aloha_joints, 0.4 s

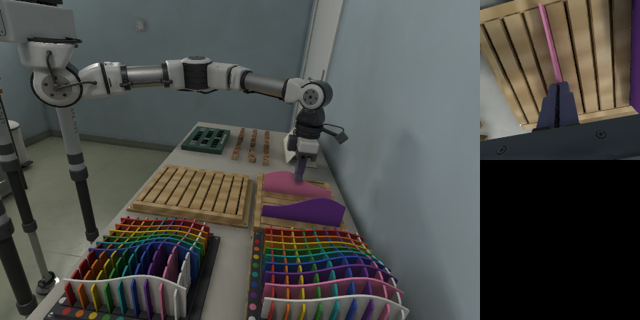R joints -33 97 94 63 82 90 -30, 889 21 61, 0 0 -100, 1 -100 0, 2. Torso joints 566. Base. Camera 768 -636 397, -6 90 -43, 99 11 10
[-0.583, 1.687, 1.638, 1.101, 1.435, 1.563, -0.522, 0.02, 0.566, 0.000, 0.000, 0.000]

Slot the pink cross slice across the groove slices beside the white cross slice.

[-0.580, 1.720, 1.619, 1.089, 1.414, 1.597, -0.517, 0.00, 0.566, 0.000, 0.000, 0.000]
